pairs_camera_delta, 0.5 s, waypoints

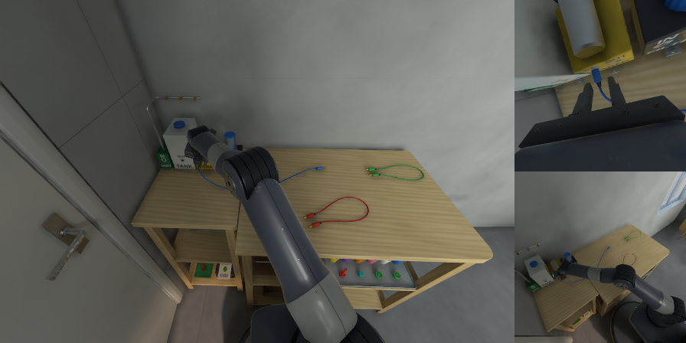R -249 -42 876, -25 32 91, 95 25 18, 30. Base. Camera 658, 0 -72 -69

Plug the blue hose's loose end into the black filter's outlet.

position x=+112 y=+3 z=-38 rotation rx=-0.6 ry=+15.1 rz=+8.8 grip=+4 | base forward=+0 left=+0 turn_left=+0.0
